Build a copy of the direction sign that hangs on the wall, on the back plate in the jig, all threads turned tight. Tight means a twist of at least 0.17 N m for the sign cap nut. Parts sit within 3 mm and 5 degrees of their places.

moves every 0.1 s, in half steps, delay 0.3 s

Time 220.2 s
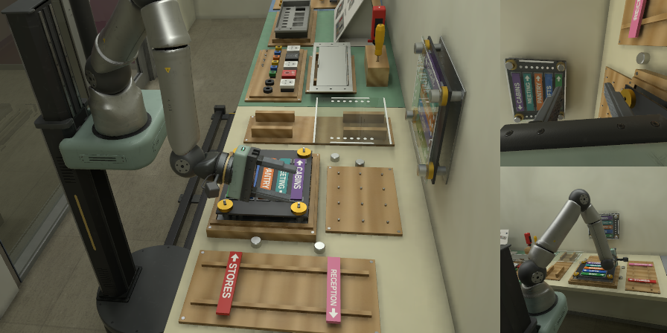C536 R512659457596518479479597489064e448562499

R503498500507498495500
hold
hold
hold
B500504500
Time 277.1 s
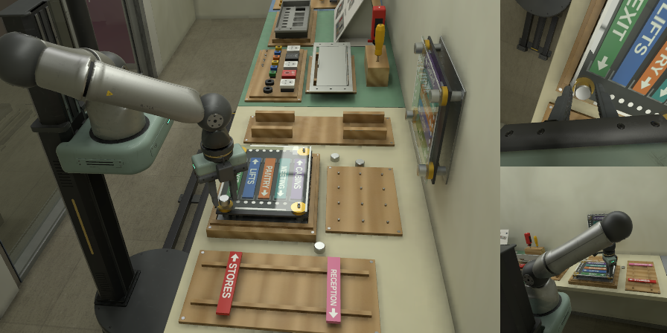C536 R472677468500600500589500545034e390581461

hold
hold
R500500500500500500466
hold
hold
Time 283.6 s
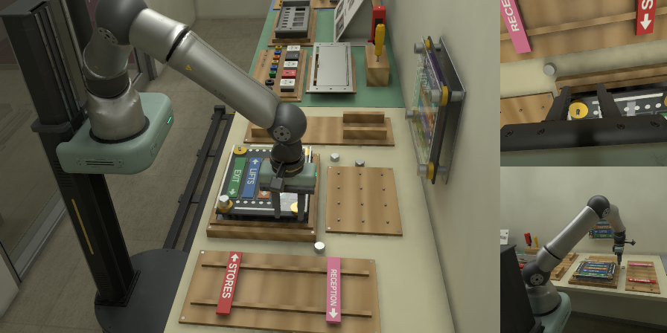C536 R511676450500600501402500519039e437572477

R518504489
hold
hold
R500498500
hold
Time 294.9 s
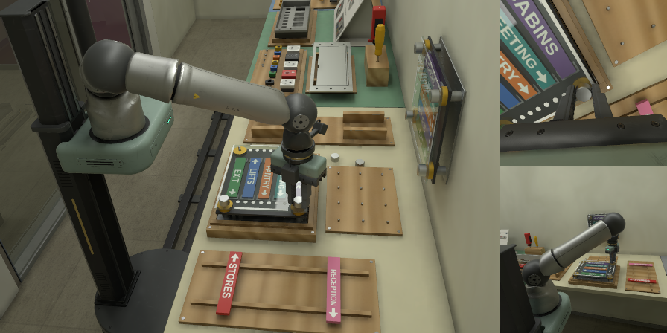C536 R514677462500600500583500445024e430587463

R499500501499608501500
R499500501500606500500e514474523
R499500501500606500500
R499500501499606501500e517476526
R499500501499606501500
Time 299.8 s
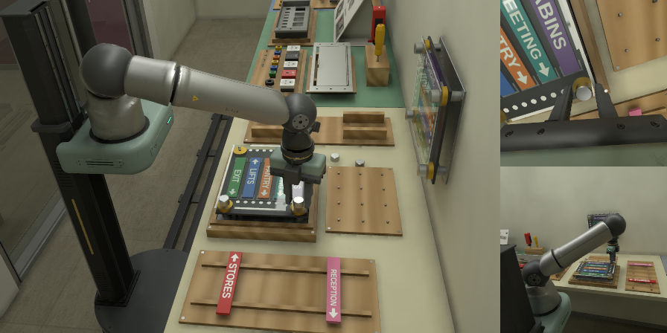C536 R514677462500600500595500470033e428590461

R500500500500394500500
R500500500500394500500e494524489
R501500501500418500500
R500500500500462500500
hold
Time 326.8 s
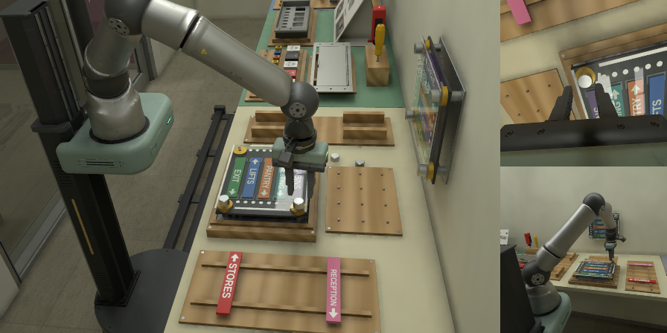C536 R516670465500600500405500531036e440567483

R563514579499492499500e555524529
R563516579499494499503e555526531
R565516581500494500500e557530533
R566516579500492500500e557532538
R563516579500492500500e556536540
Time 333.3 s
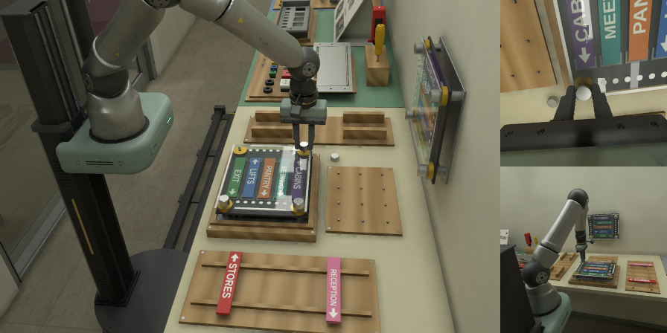C536 R523676517500600500404500527024e453562502

R501502499500584500500e511486550
R501502499500552500500
hold
hold
R500500500500500500500
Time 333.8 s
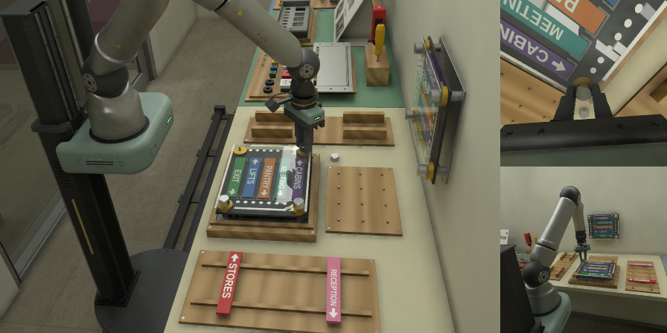C536 R523676517500600500456500590024e455558513

hold
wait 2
R500500500500500500510
R500502500
Re503500508
hold
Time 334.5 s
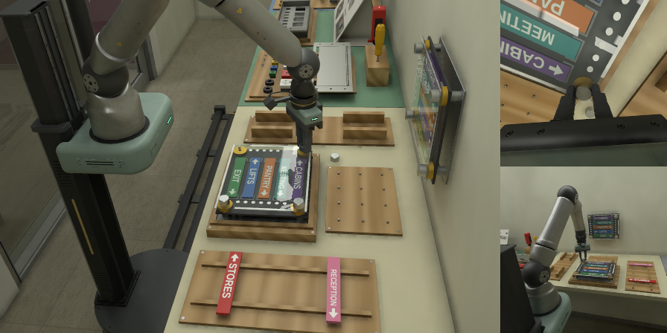C536 R523676516500600500464500593024e455557514

R501500501500496500500
R501500499500464500500
R500500500500422500500
R500500500500402500500
R499500499499398499500
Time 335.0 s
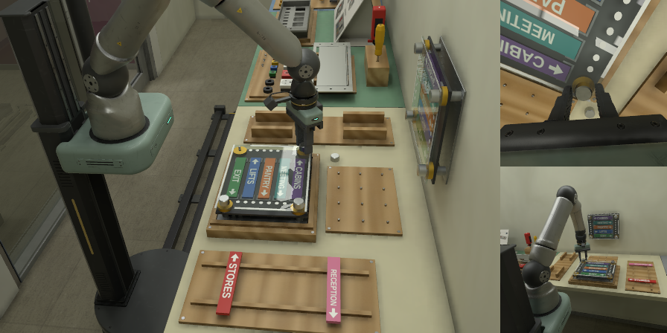C536 R523677517500600500459500591034e456557515

R499500499499398499500
R500502500499396501500
R501502501499396501500e497518459
R500500500500398500500
R499500499500398500500
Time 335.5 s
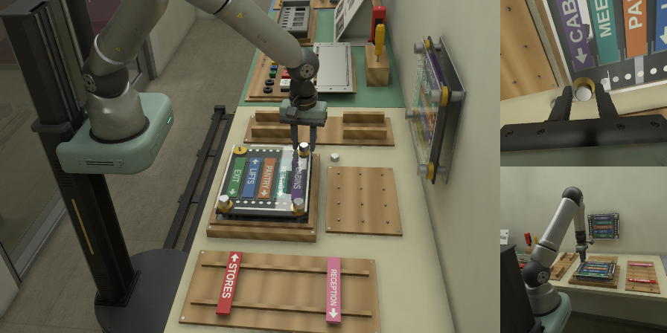C536 R523677516501600500405501530034e454559508

R500500500500398500500e494522462
R501500501500398500500
R500500500500398500500
R501500501500398500500e494528462
R500502500499398501500
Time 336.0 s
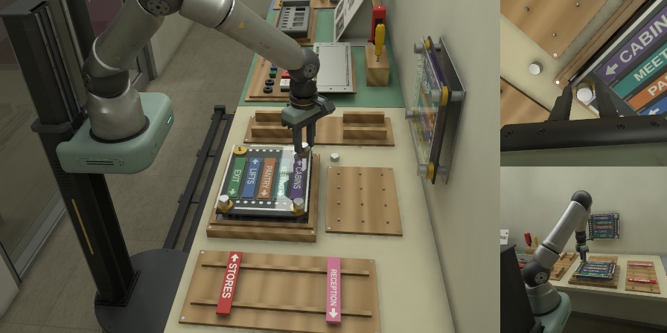C536 R523677517501600500423500436034e452564497

R499500499499398501500e495530463
R500500500500396500500
R500502500500396500500
R500500500500398500500e497530470
R500500500500398500500
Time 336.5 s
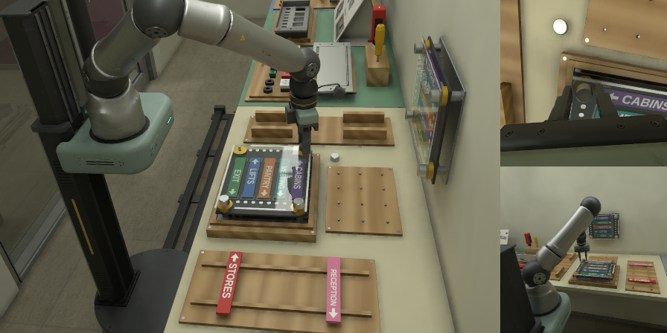C536 R523677517500600500512500401034e451571487

R500500500500398500500e496534472
R501500501500398500500
R500500500500398500500
R500500500499396499500e497532476
R500502500499396499500
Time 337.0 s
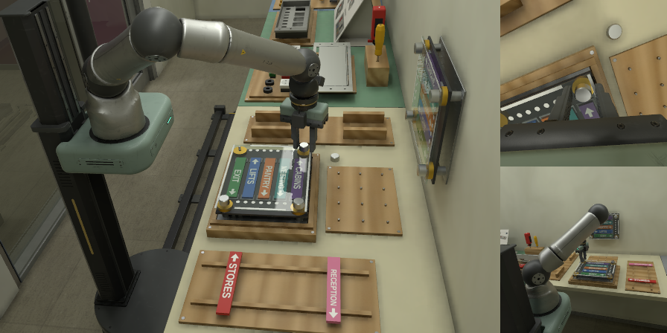C536 R523677517500600500594500465034e450580479

R500502500500398500500
R499500501500398500500e498530482
R500500500500398500500
R499500499500398500500e499530486
R500500500500396500500
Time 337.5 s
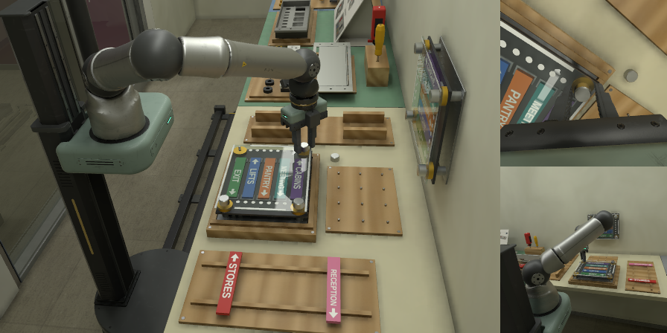C536 R523677517500600500580500560034e449588473

R500500500500400500500e501530487
R500500500499434499500
R500502500500474500500
hold
R500500500500500500466
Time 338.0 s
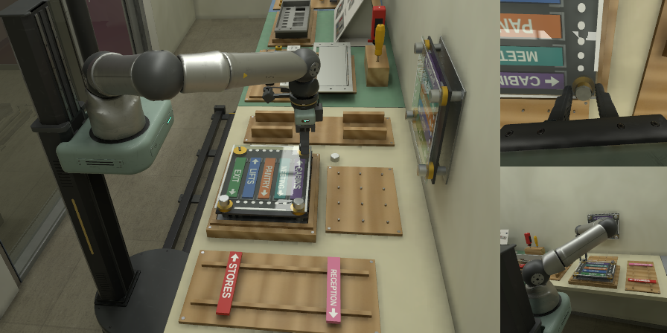C536 R523677517500600500498500600034e449596469

hold
hold
hold
R500500500500504500500
R500500500500538500500
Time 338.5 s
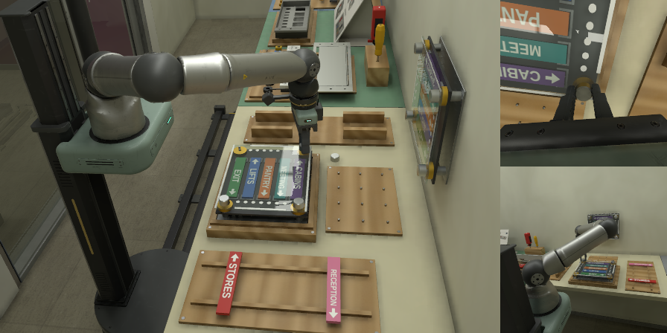C536 R523677517500600500492500600024e449597469

R500500500500580500500e500480508
R500500500500602500500
R500500500500606500500e501472514
R501500501500606500500
R501500501500608500500e501470517
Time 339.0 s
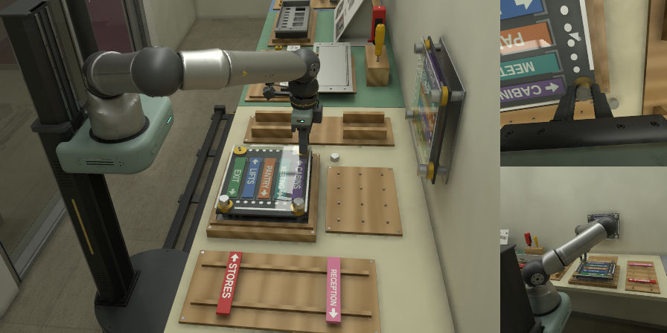C536 R523677516500600500533500594024e449595470

R501500501500608500500
R501500501500606500500e502470518
R501500501501606499500
R501500501501606499500e501470523
R501500501500606500500
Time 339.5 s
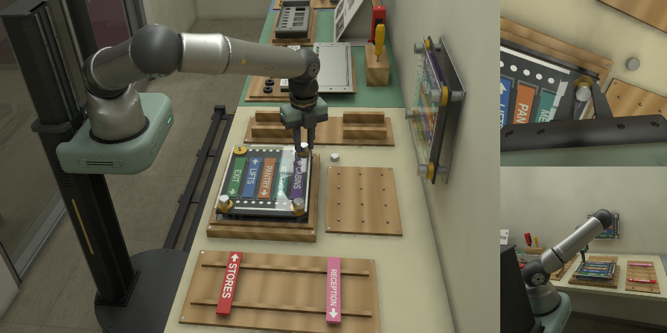C536 R523677516500600500598500520024e449586474

R503500503500606500500e505470527
R504500501500608500500
R504498501501608499500e504468531
R503498500500606500500
R501498501500606500500e506472532
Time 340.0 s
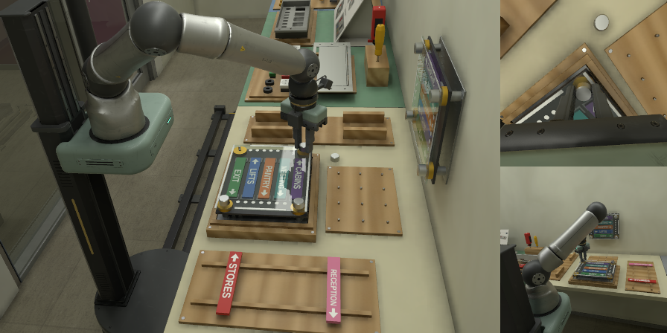C536 R522677516500600500575500434024e450578481

R503498500500606500500
R503498500500606500500
R503498500500606500500e504474534
R503498500500608500500
R501498499500608500500
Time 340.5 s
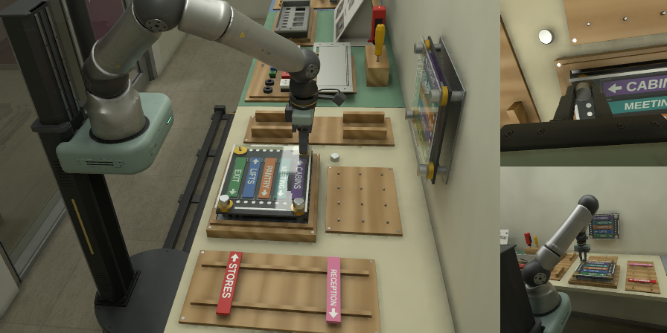C536 R523677516500600500481500402024e451569490

R501498499499606499500e503478535
R501498499499606499500
R500498500500606500500
R500498500500608500500e506482538
R500498500500604500500
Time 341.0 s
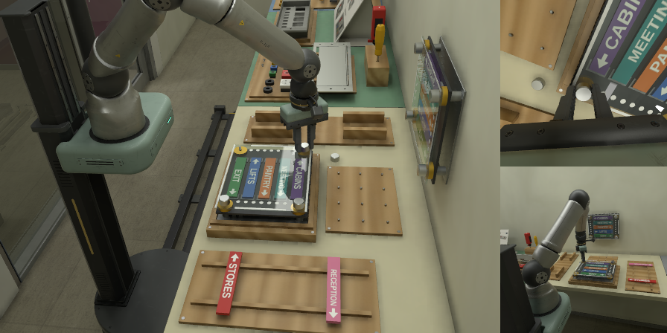C536 R523677517500600500403500476024e453563500

R499498499500570500500
hold
R499498499500504500500
hold
R499498499500500500510
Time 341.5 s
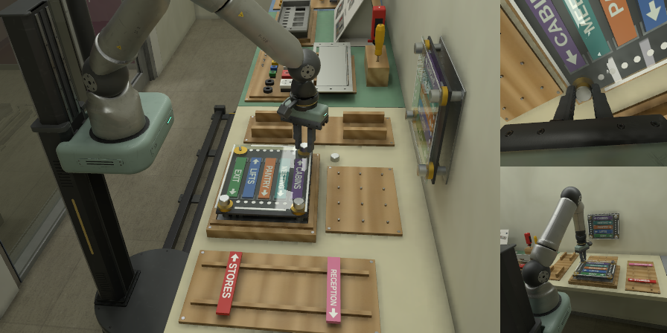C536 R523677517500600500417500555024e455559510

R499498499500500500509
hold
hold
R501502501500496500500
R500502500500462500500
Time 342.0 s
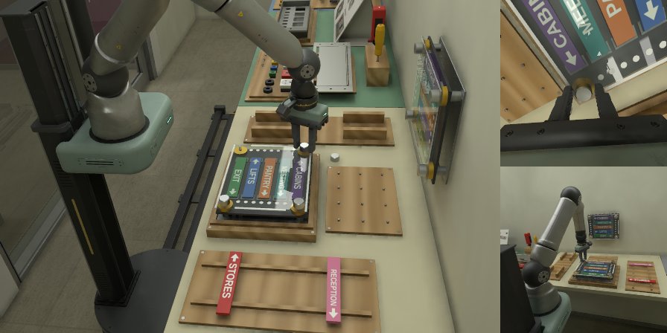C536 R523677516500600500417500556033e455558510

R500500500500418500500e493512469
R500500500500398500500
R500500500500394500500e491518459
R499500501500394500500
R499500499500394500500e493520461
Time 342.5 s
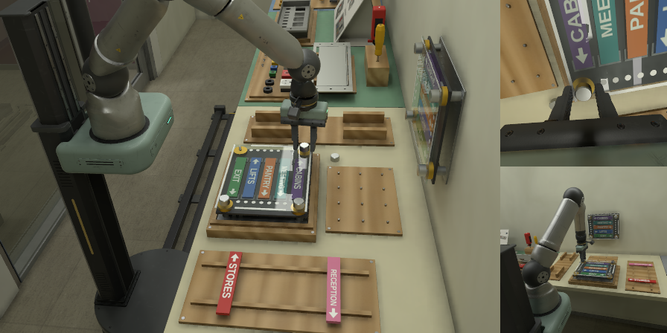C536 R523677516500600500402500518033e454560507

R500500500500392500500
R501500499500394500500e494524459
R501500501500394500500
R500502500500394500500e494528462
R500500500500394500500
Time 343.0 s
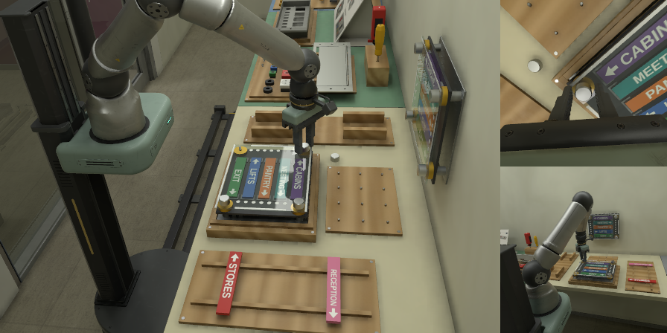C536 R523677516500600500435500424033e452565496

R500500500500394500500e494530465
R500500500499394499500
R500502500500394500500e496530469
R499500501500394500500
R500500500500394500500e497534470
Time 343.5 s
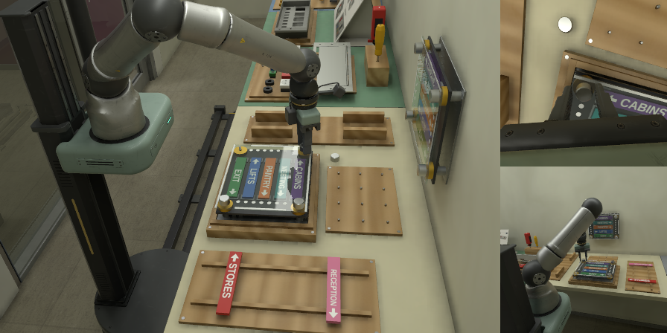C536 R523677516500600500531500405033e451573486

R500500500499394499500
R501502499499394499500e499534475
R500500500500394500500
R500500500500394500500e498534479
R500500500500392500500
